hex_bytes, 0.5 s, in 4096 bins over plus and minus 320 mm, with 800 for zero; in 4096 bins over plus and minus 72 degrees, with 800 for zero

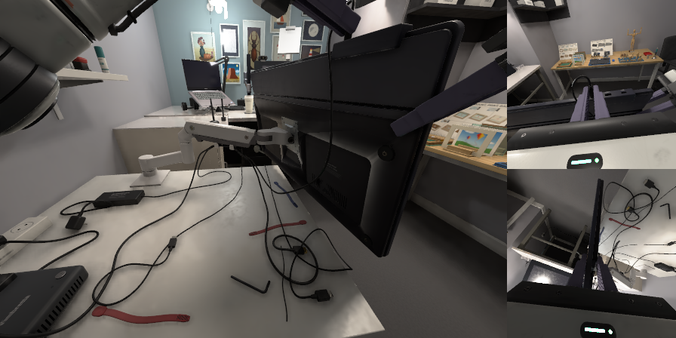R 247 51 269, -11 66 74, -93 18 -31, 24. L 170 -103 394, 89 34 29, 31 0 -95, 11. Base. Head 7 26. Camera 402, 0 44 90, 100 0 0

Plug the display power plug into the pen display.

802800804800800800FFF8007FC8007FC7F97FFD17800800800800800
